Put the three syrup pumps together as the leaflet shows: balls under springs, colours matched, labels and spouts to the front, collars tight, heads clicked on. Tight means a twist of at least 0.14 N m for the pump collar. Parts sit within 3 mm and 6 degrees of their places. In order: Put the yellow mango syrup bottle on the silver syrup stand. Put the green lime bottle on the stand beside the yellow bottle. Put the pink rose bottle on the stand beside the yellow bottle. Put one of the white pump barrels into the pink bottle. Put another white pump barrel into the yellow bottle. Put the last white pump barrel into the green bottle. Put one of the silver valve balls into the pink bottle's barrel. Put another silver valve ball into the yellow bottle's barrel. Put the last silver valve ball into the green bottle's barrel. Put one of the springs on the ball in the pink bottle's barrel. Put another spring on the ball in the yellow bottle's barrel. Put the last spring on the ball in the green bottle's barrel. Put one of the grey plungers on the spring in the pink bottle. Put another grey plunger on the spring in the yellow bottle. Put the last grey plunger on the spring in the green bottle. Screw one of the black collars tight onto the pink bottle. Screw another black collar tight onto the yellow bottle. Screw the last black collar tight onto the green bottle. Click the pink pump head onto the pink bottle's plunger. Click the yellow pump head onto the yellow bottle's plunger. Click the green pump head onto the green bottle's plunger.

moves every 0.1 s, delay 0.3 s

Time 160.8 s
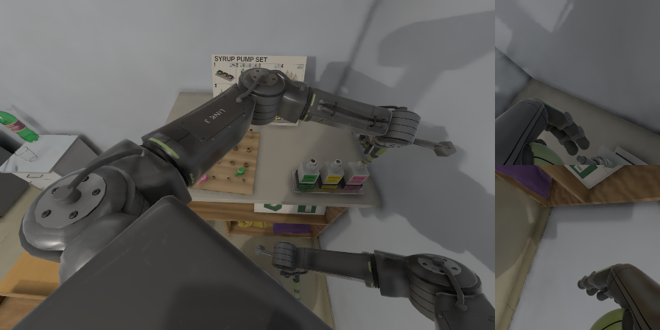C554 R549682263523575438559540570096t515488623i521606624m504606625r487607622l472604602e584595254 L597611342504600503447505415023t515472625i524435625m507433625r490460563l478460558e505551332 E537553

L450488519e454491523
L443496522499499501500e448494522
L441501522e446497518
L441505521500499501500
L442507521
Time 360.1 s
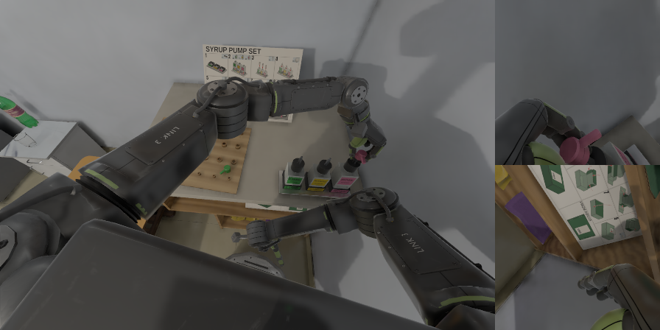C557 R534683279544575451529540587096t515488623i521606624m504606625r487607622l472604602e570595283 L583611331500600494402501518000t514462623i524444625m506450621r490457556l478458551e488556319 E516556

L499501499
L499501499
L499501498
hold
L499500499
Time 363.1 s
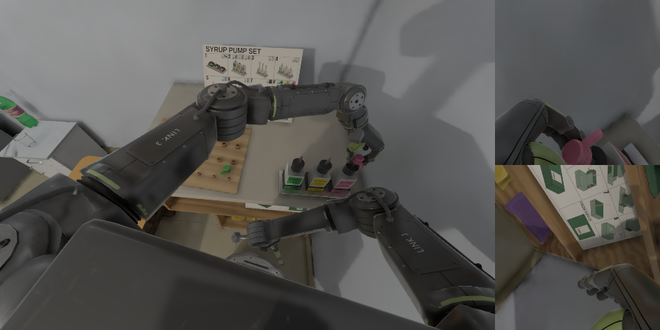C557 R534683279544575451529540587096t515488623i521606624m504606625r487607622l472604602e570595283 L583614330500600495402501520010t515468624i524442626m506443624r490458557l478459552e487558319 E516556

L498498498i499497500r500503504l500501502
L498497498r500502504l500500502
L499495498
L499486498
L498476499500498500500r500499501l500500502
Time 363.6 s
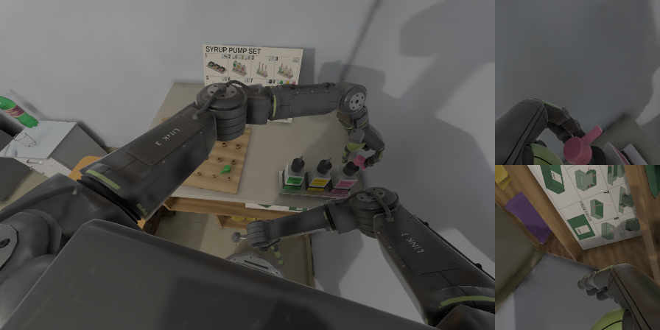C557 R534683279544575451529540587096t515488623i521606624m504606625r487607622l472604602e570595283 L583613329500600495402501520043t515482625i523424625m506425625r490460562l478460556e487558319 E516556

L495469500500492500500r500499501
L491468501500484500500r500499501
L481475504500476501500r500500501
L471484507500470501500l501501501e466472513
L464492509500468500500e464473511
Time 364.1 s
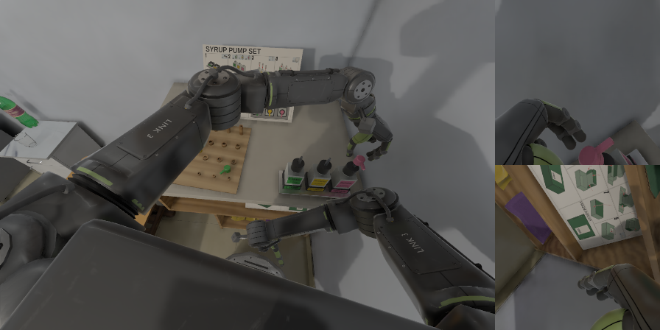C557 R534683279544575451529540587096t515488623i521606624m504606625r487607622l472604602e570595283 L582603330501600495401501511042t515482625i523425625m506425625r490460565l478460559e484552321 E516556

L461496509500467500500e465476508
L458499511500467501500e470478505
L456503512499467501500e473484503
L454505512499466501500
L453506513500466501500
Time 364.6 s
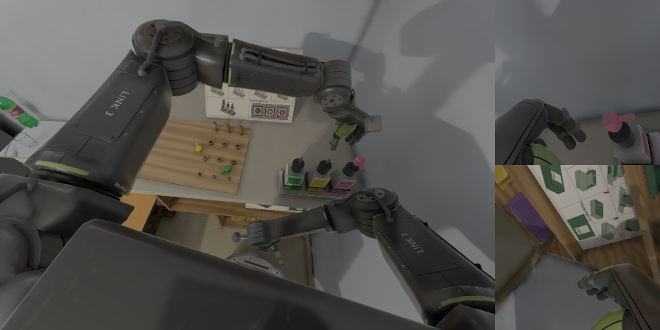C557 R534683279544575451529540587096t515488623i521606624m504606625r487607622l472604602e570596283 L565598335503600498410502456042t515482625i523425625m506425625r490460566l479461560e467538327 E516556

L452507514500467502500
L451509514499467502500e480500501
L450510514499466502500e483499500
L450511514500466502500e484501500
L450512514500467502500e482506501
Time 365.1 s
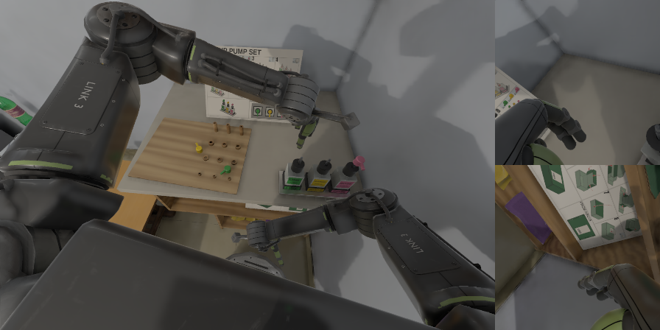C557 R534683279544575451529540587096t515488623i521606624m504606625r487607622l472604602e570596283 L539601343504600500453502412042t515482625i523425625m506425625r490460566l479461560e452533329 E516556

L450513514499467502500e483508501
L450514514499466502500e485507500
L450515514499466502500
L450515514499467501500
L450516514499467501500
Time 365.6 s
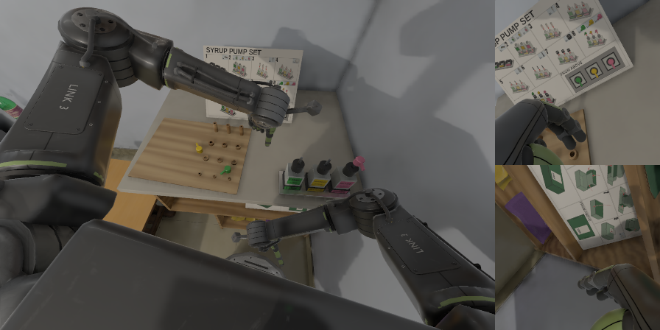C557 R534683279544575451529540587096t515488623i521606624m504606625r487607622l472604602e570596282 L512607351503600501513501401042t515482625i523425625m506425625r490460566l479461560e442534329 E516556

L451517514499467502500e486512499
L452518513499467502500e489512499
L454518513499467501500e487512498
L455519513499467501500e489512498
L456519512499467501500e491512498
